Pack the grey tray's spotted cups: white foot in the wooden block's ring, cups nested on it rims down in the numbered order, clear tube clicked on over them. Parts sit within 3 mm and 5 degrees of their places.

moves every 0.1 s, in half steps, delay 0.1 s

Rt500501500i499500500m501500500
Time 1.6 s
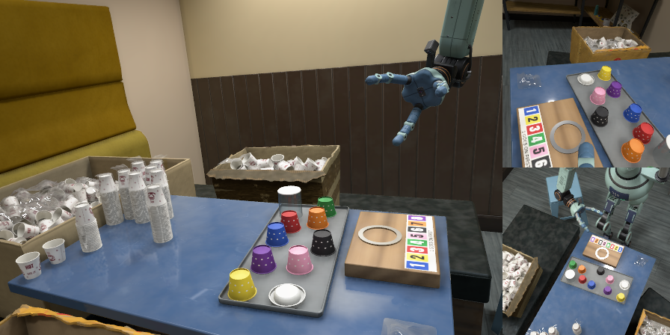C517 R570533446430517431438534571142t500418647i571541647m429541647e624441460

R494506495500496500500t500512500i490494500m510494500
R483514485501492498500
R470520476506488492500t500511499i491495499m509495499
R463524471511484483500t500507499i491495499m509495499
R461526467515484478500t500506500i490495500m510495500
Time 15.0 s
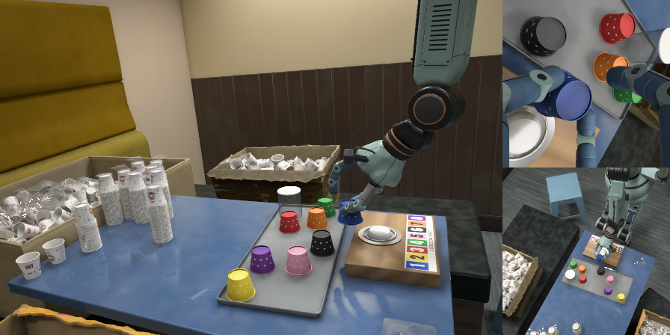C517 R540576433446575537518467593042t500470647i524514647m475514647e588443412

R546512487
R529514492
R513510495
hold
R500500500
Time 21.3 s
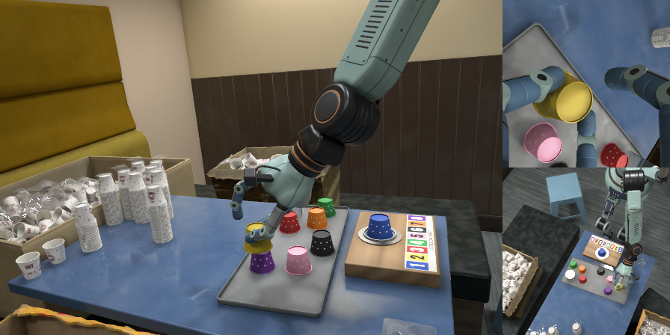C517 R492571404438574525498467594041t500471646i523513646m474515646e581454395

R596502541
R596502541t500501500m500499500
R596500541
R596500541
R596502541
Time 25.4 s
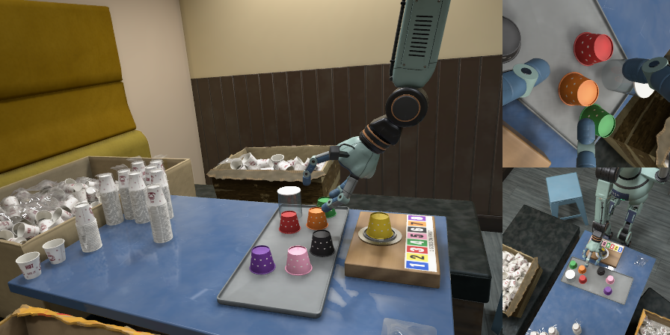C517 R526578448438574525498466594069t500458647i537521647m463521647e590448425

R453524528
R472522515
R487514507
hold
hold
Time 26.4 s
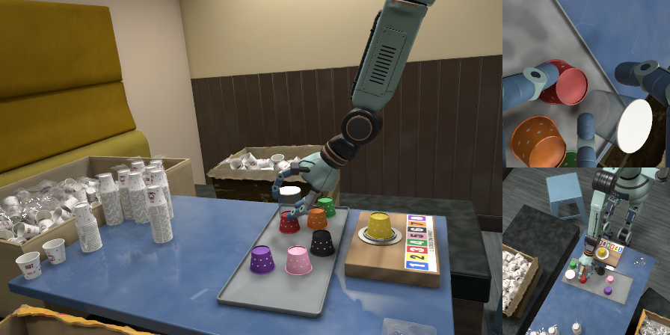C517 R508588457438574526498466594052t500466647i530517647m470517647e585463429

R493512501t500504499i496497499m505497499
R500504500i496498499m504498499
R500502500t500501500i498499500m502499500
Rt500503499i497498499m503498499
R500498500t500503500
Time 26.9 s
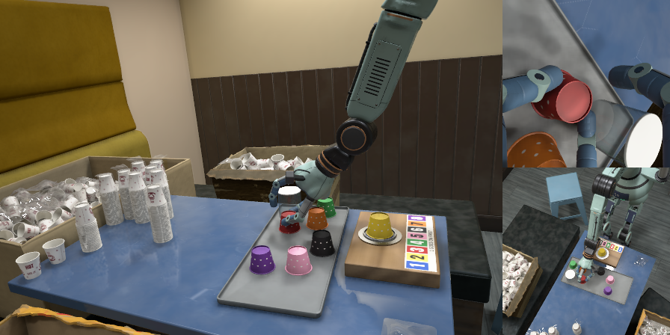C517 R506591458437573526499466594044t500469646i526515646m474515646e583468429

R500484500m503497499
R500466500
R504442497i499499500
R511424492t500503499
R529422481i499500500m502497499
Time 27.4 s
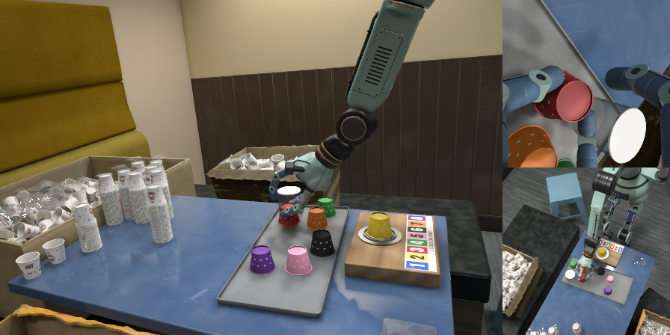C517 R506584458437573526499466594041t500470646i524513645m475515646e585462428

R550434467
R568460453
R580482446
R586494444
R583500445
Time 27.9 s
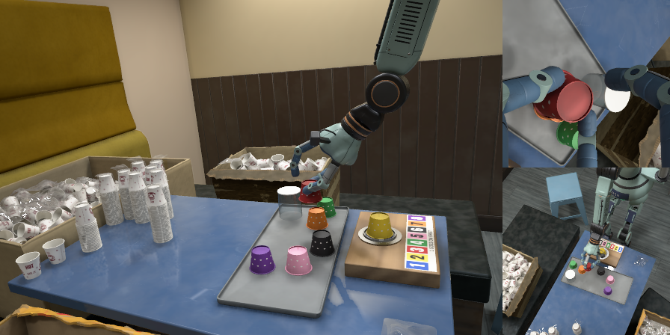C517 R521570448437573526499466594040t500471646i523513645m476515646e592443423

R583502445
R583502445
R574502450
R563504458
R544510470m502496500
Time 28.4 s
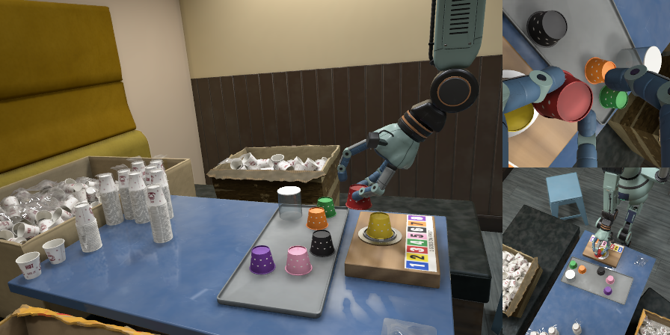C517 R544569433437573526499466594040t500471646i523513645m476515646e594437418

R527512482
R513508493
Rm502497499
Rt500501500i501500501m501498499
hold
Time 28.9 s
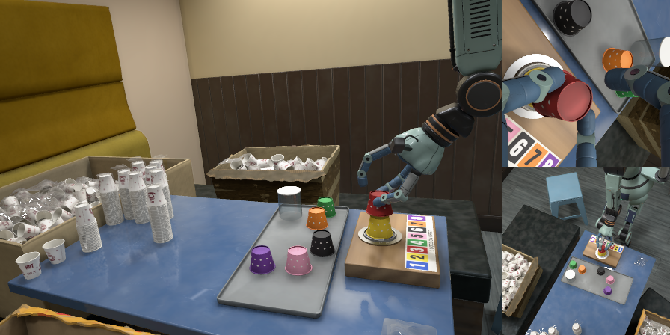C517 R551571429437573526499466594040t500471646i523513645m475514647e593438416

R500504500i502501501m500499500
R498518499502500496500t500501500
R498532499504500493500
R498540499m500499500
R500544500
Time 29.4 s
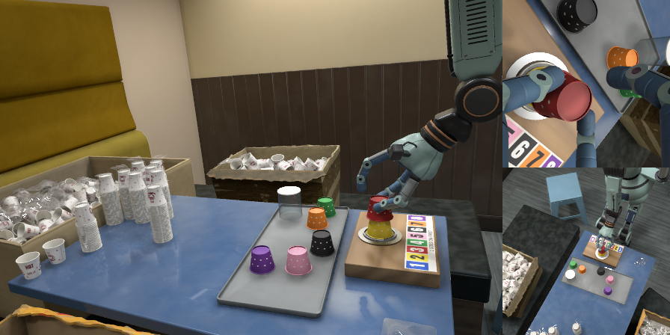C517 R551575429439574527498465593042t500470646i525514646m475514647e591441416

R500534500
R501522498
R501510498
Rt501500500i501501500
hold
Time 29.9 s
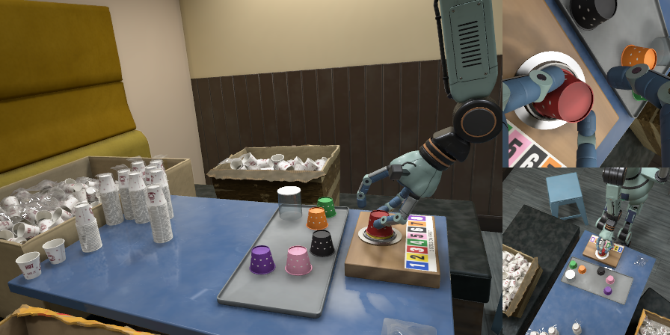C517 R551583429439575527498464593042t500471646i525514646m475515647e586449416

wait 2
Rm500499500
R499502502
Rt500499500m499500500
Rt500497500i502501500m498501500
R500500500t500495500i504503500m496502500
R500494500t500488500i510506500m488506500
R499480502t500490500m490505500
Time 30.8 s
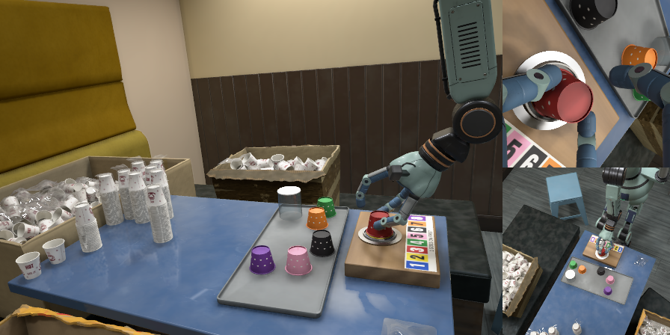C517 R551583429439575527498464593048t500467647i527516646m473516647e586449417

R498468513i507504500
R493466546500496500500t500498500m498501499
R488474579500492500500
R483488601497488501500
R482500607497484501500
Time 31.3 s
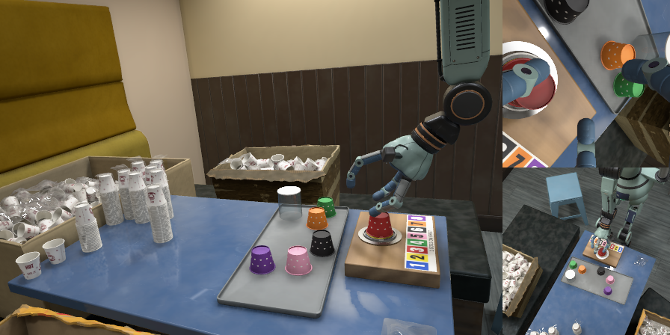C517 R549576438438575525495464593068t500457647i536521646m463521646e593442423

R481508609498480499500
R480510608498482499500
R476516598497486501500
R473522576497490501500
R474526547500494500500
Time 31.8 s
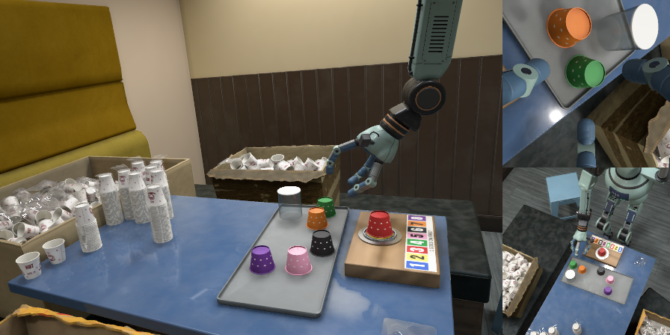C517 R543578467435575514481467592068t500457647i536521646m463521646e601447443

R478524522
R486514506500500500500
hold
hold
R501500498
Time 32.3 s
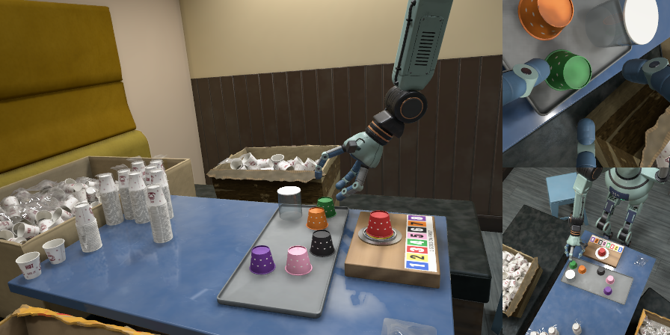C517 R538583473435575511478467592068t500457647i536521646m463521646e600453447

R498502499t500506500i495497500m505497500
R481512502t500512500i490494500m510494500
R467524504
R464534505t500503499i496497499m504498499
R470534503501500503500t500503500i497498500m503499500
R482524500t500503500m503499500
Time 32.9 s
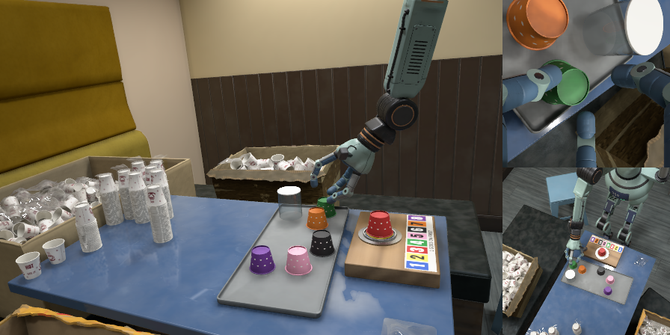C517 R533588474435575511478467592048t500468646i528516646m472516646e597459447

R493512501t500504500i497498500m504498500
Rt500501500i499499500m501499500
R500502500t500502499i497498499m502498499
hold
R500500500t500503499i497498499m503497499
R500486500
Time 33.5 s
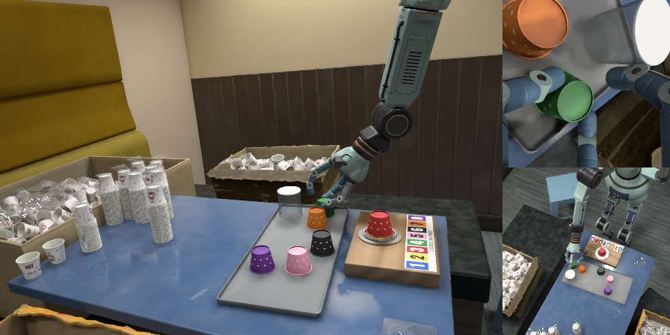C517 R530591474434575512478467592041t500471646i524513645m475516646e595463447

R500468500
R501444498
R504428493m502497500
R512422475500504500500t500502500m501497500
R521430453500508500500i500501501
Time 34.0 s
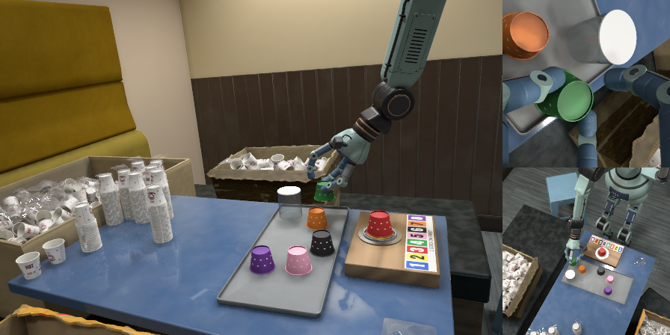C517 R531578473434574512479466592040t500471646i523513645m475515646e598453445

R528450429500510500500t500501500i501501501m500498500
R535476417498510499500
R538492410498510499500t500501500i502501501m500499500
R538498410500510500500t500499500
R540500410501510498500
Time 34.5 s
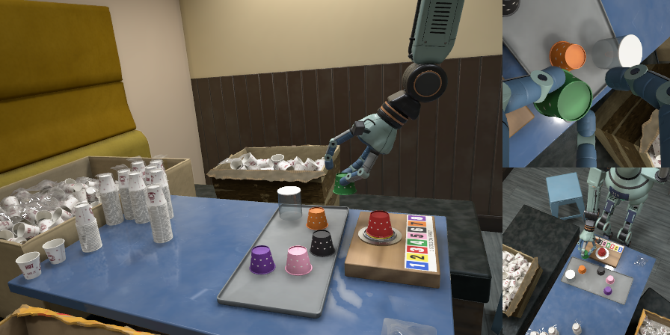C517 R540569452436575518488467594041t500471646i524514646m474515647e600438432

R540502410501510498500
R535502421500506500500t500502500
R528504436500504500500m501500500
R520508454
R512512470t500501500
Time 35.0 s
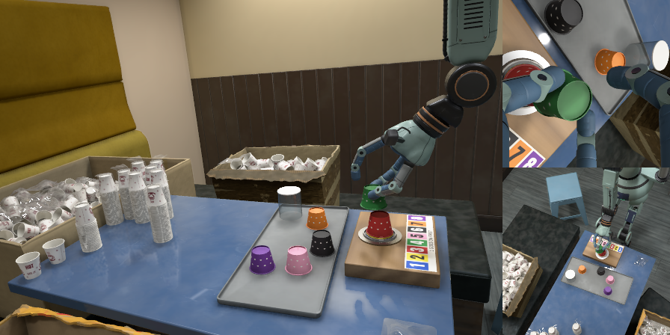C517 R550569431438575523494466594042t500471647i525514647m474515647e596435419

R504508487
hold
hold
R501518498
R499534497
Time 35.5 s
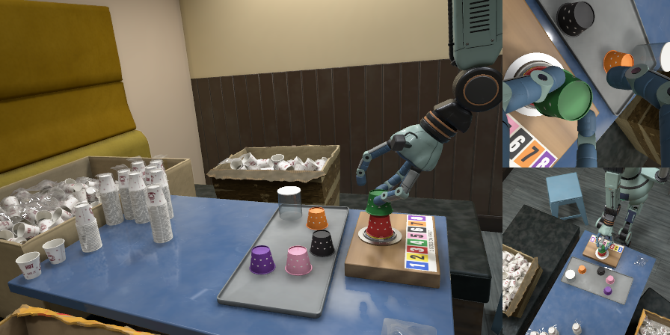C517 R551571429438575523494466594042t500471647i525514647m474515647e594437417

R499542497
R500540500
R500532500
R500522500
R500510500
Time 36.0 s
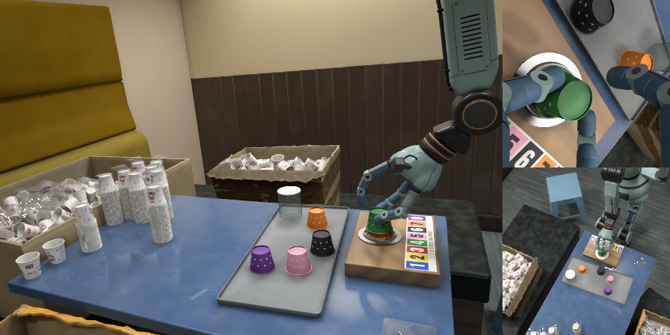C517 R551581428438575523494466594042t500471647i525514647m474516647e588446418

hold
hold
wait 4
R500502500m500499500
Rt500501500m500499500
R500502500t500498500i502501500m498501500
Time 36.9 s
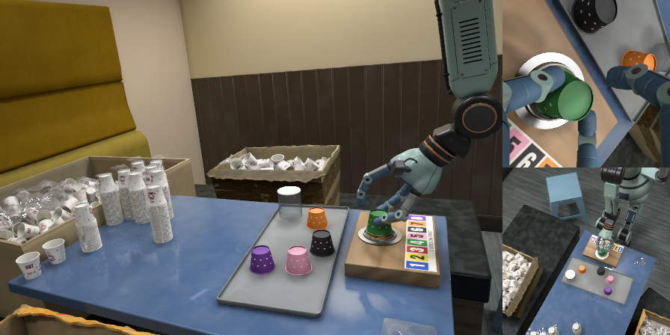C517 R551582428438575523494466594042t500471647i525514647m474516647e588448419

Rt500496500i504502500m496502500
R500500500t500491500i507504500m493504500
R500494500t500488500i511506500m490505500
R496482498
R490470493500502500500m495502500
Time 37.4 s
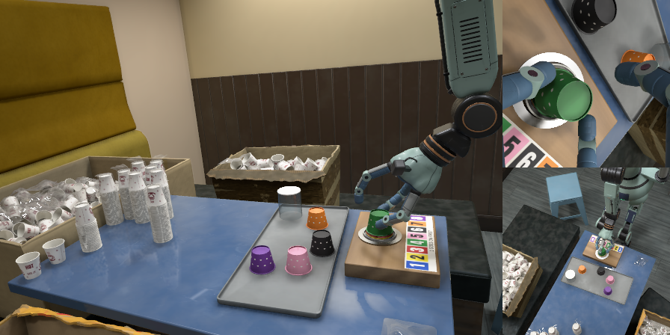C517 R551581428438575523494466594062t500461647i533519647m466520647e588447418

R464470478498508499500
R436476462498514499500
R419490451498524499500
R415502447499532497500
R411508445499534497500
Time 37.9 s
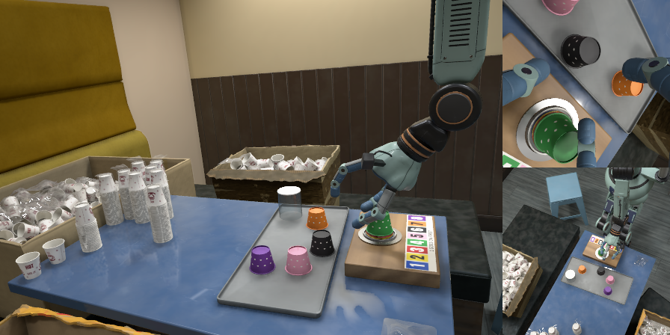C517 R536575420442576531507467594069t500457647i537521647m463521647e588442407

R412510447498534499500
R419518460498528499500
R430524474498520499500
R454526493498510499500
R475524505
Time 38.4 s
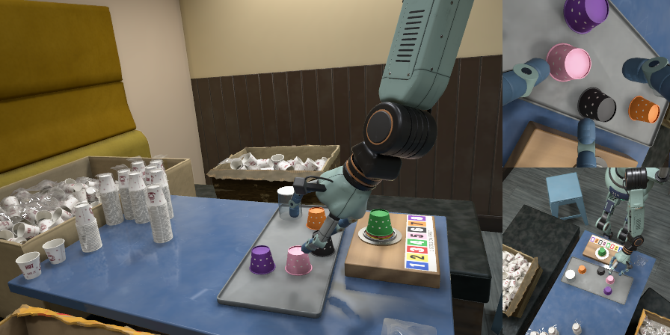C517 R515580409453577543529468590069t500457647i537521647m463521647e582452392

R489514508499500502500
hold
hold
R489514513t500506500i495497500m505497500
R476528526t500504500i498499500m502499500
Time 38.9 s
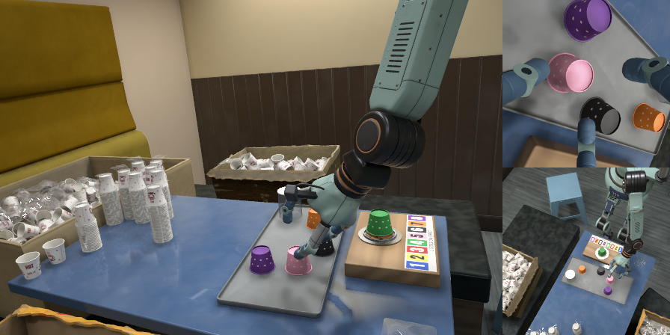C517 R513583411453577543530469590069t500457647i537521647m463521647e580456393

R475536528t500504499i495497499m505497499
R482536522t500505500i496498500m504497500
R489524513t500505500i496498500m505497500
R495512506t500505500i496498500m504497500
R499506502t500505500i496498500m505497500
